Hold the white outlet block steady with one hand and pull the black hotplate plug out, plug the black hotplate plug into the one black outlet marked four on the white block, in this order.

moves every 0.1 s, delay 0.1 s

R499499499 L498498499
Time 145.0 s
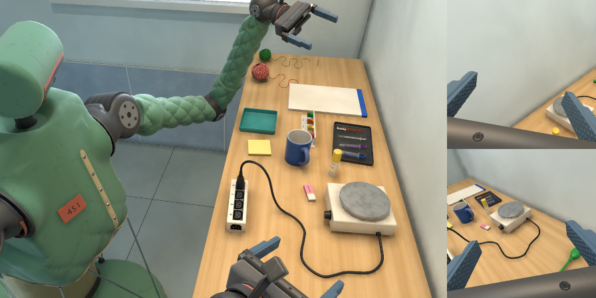C539 R535629334569530566570494429110e434708247 L571598494571509431434539437110e488705565

B495500500
B482500500
R496497501 L496497501 B467500500
B459500500
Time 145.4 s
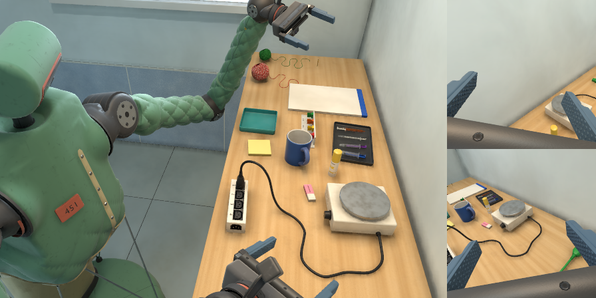C539 R531630335569530566570494429110e431708248 L567598495571509431433539437110e484705566

B459500500
B469500500
B485500500
hold
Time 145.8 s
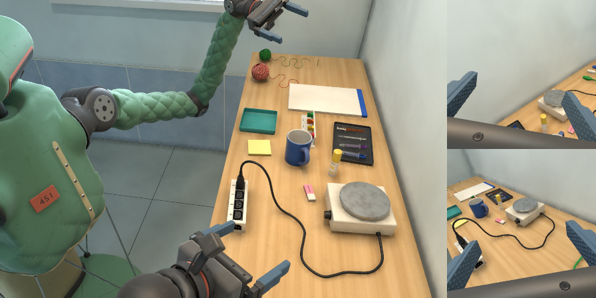C539 R516628341569530566570493429110e416708254 L551597502571508431434539436110e470705572

hold
hold
hold
hold
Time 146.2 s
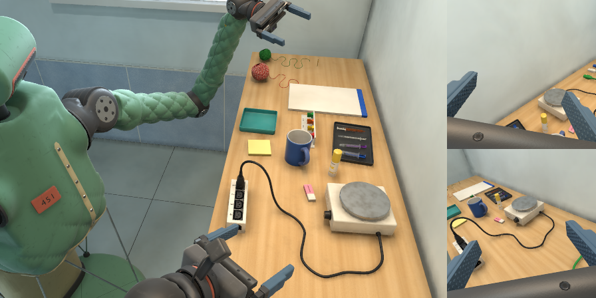C539 R517629341569530566570494429110e415708254 L553598501571509431433539437110e469705573

hold
hold
hold
hold
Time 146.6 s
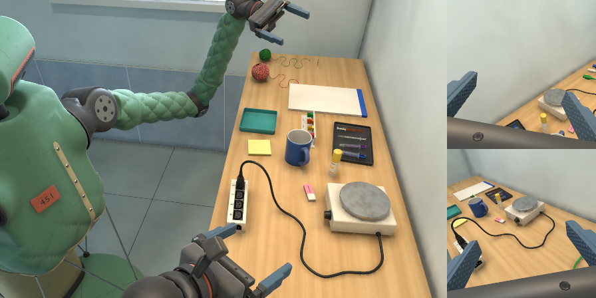C539 R517629341569530566570494429110e415708254 L552598501571509431433539437110e469705573

hold
R496498507498501502460 L496502496503501501467
R494497516496502505460 L495506491506503503500
R491496528494504509460 L492512486510505505500
R489498538492506512465 L489517482514506507500
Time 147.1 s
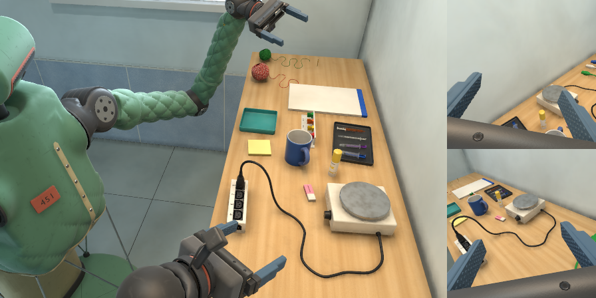C539 R516629344569534564569494428087e418705254 L551599500570513430431540439089e469703574

R487499544491507512500 L487520480516506509500
R487501545491508512500 L486521479516506509500
R488504546492509512500 L485524477516507510500
R489506546492509512500 L484525477515507510500
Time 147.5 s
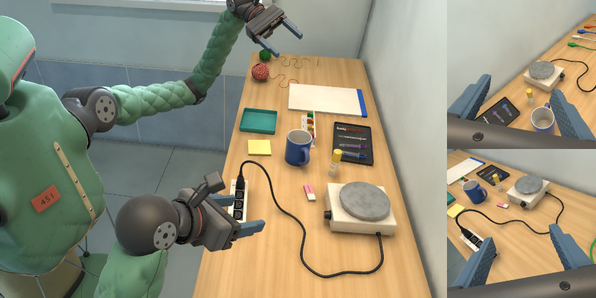C539 R511629362567553552563496422069e433689257 L547608492561536429422543455077e466692581

R489508545492509511500e546471531 L482527477514507511500
R489509546493510510500 L480529476514507512500
R490510545494511509500e538463529 L478532475513507512500
R491511545494511508500e529443518 L477535473512507513500
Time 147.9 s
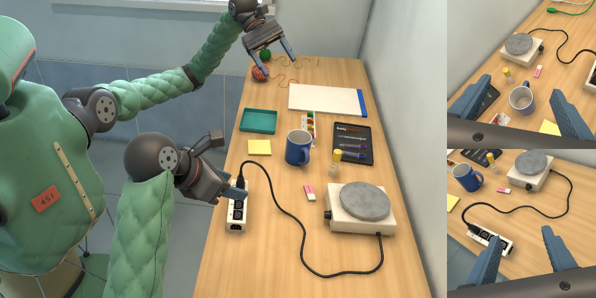C539 R507633382564569535551497414052e452676269 L541621482546560434411537472077e464679586

R491513544495512508500e523429514 L474538471511508514500
R492515543496512508500e523436521 L474539471508508513500
R493517544497512508500e524443530 L474541470505507512500
R495519544498513507500e523448535 L475542471502507511500
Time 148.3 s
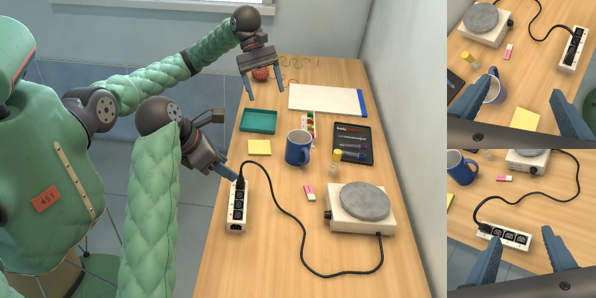C539 R504640404559579517534495406052e466642281 L529640468523578442403520488077e462663591

R495521541499513506500e520454536 L476541472498507510500
R496522539500513506500e518459539 L476540471494507509500
R498527539501514506500e521476543 L476542471491508507500e501544490
R501530536502515506500e519487542 L478541473489508506500e497556488
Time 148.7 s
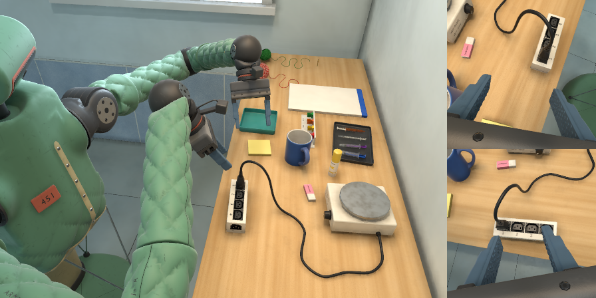C539 R502650421553584504515495401052e474625298 L520658456506577437400506498077e462673589

R503532528502514505500e514490534 L482538475487507505500e492565485
R505530520503512504500e512501526 L486534478487506503500e489565483
R505524511503509503500 L490525485490504502500
R503515504502506502500 L494514491493502501500
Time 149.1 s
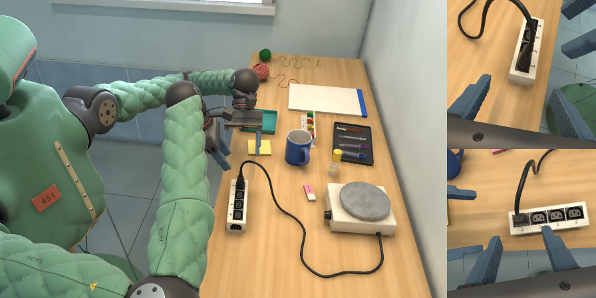C539 R504663432548588497497498400052e478622308 L514673447495566425400500507077e460692584

R501506500 L497504496
hold
L499498500
hold
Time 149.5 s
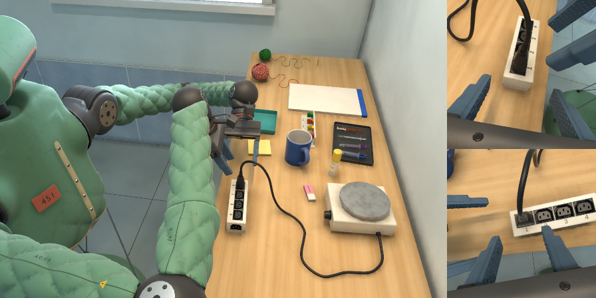C539 R506667433546589496491500400052e480625310 L512677445493561421400500508077e457700582

hold
hold
R498498499
R498497499 L498497499
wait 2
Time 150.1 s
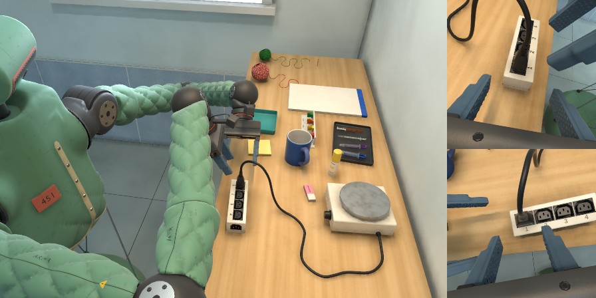C539 R505667433546589496492500400052e479625310 L512677445493561421400500508077e457700582

hold
R499500499 L499505493500501500500
R501502499 L500512486
R503505498 L500519480
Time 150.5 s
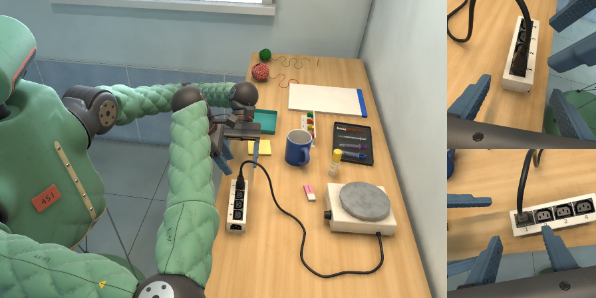C539 R505667433546589496492500400052e479625310 L512679443493561421400500509077e458700582

R504507497500501500500 L499522478
R504508497 L497522479
R504507497 L497518483
R502504498 L498512488
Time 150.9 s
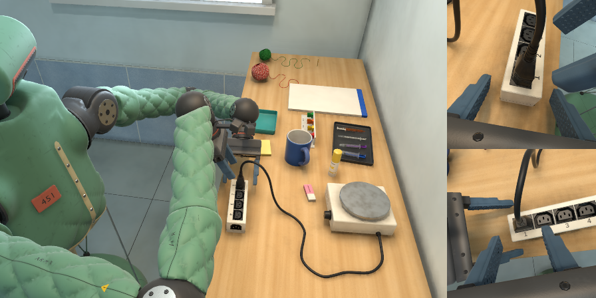C539 R508671432546589495491500400052e480627309 L512688434492561421400500509077e461704578

R501502499 L498506493
L498503497
L499500499
hold
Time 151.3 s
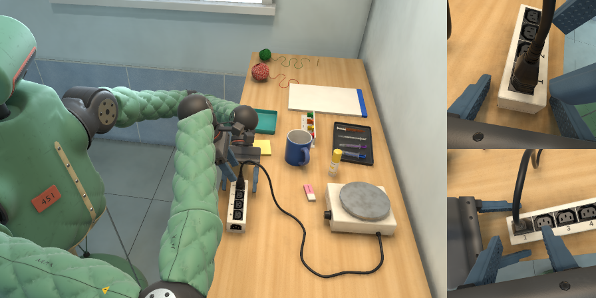C539 R509672432546589495491500400052e480628309 L512692432493561421400500509077e462706576

hold
R503506499 L499498500500501500460
R507515498 L499498500500501499460
R510520498 L499499499500500499460
R510520498 L499499499500500500460
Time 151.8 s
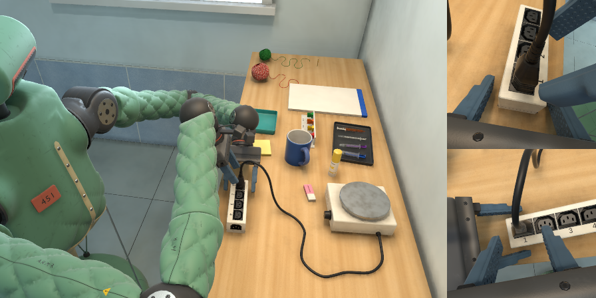C539 R510676432546589496491500400052e480630309 L512691432492561421401500510058e462706576

R507515498 L499498500500500500490
R504509499 L499499500500500500490
R501503499 L498499499500500500490
hold
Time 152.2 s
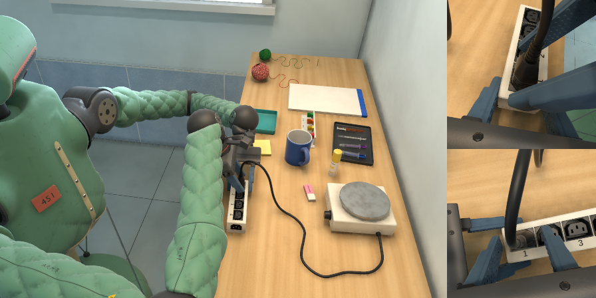C539 R514683431546589496491500400052e480635308 L512691432492561421400500510050e462706576

hold
hold
R499498500
L499498500
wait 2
R499498499501500500460
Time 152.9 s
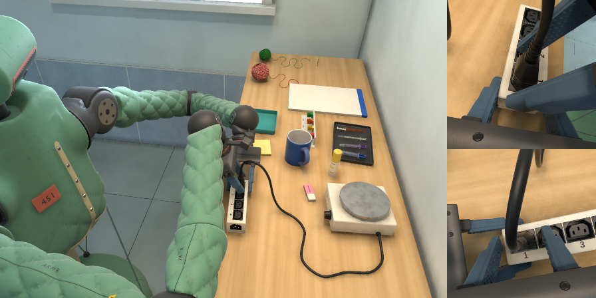C539 R514683431546589496491500400052e480635308 L512691432492561421401500510050e462706576

R499498499501500500460
R499499499500500500460
R498499500500500499460
R498499500500500499470
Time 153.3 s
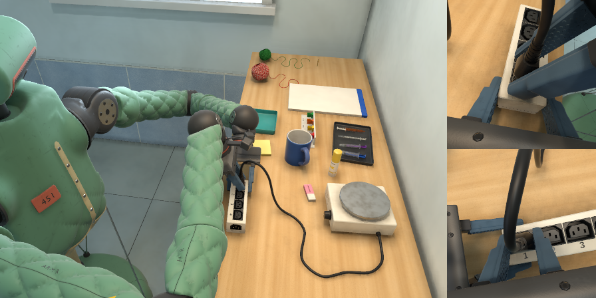C539 R514683431546589496491500400030e480635308 L512691432492561421401500510050e462706576

R499499500500500500500
hold
hold
R499496499 L499500499
R499493499 L499501499
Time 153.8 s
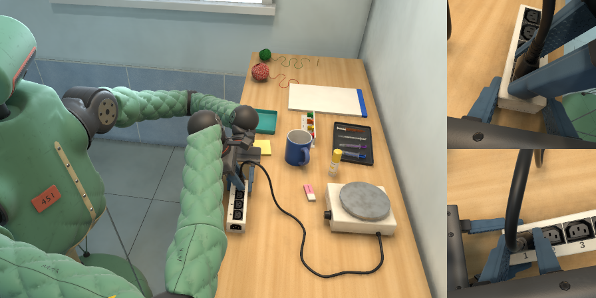C539 R514683431546589496491500400029e480635308 L512691432492561421401500510050e462706576

R498487500
R498482500
R498480500
R498484499 L498500499
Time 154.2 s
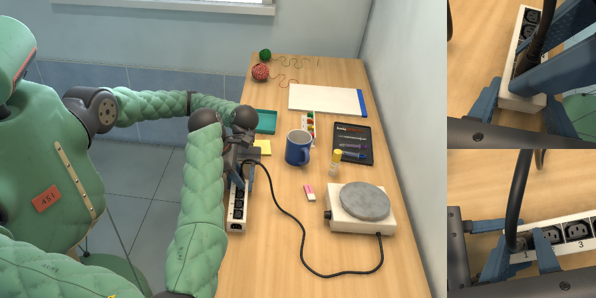C539 R514680431546589496491500400029e480634308 L512691432492561421400500510050e462706576

R499492499
L499499499
hold
hold
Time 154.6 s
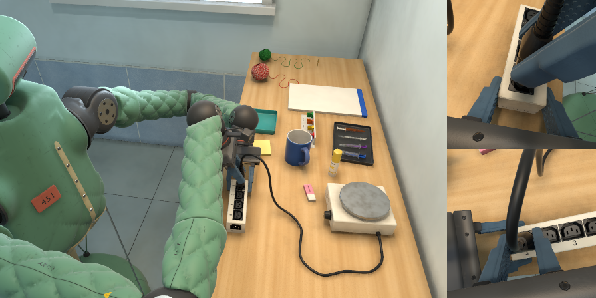C539 R514676431546589496491500400029e480632308 L512691432492561421401500510050e462706576

hold
hold
hold
L498500500
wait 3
R498498491
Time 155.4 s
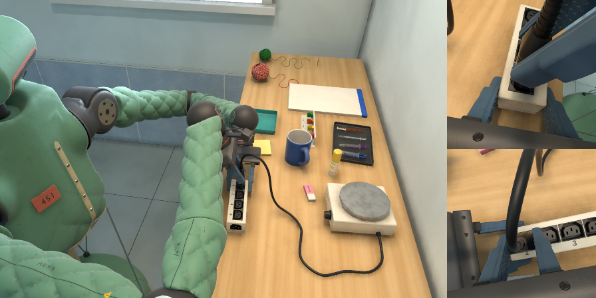C539 R514676431546589496491500400029e480632308 L512691432492561421400500510050e462706576

R497497480
R495496468
R494496459e482502464
R494498455e478500460
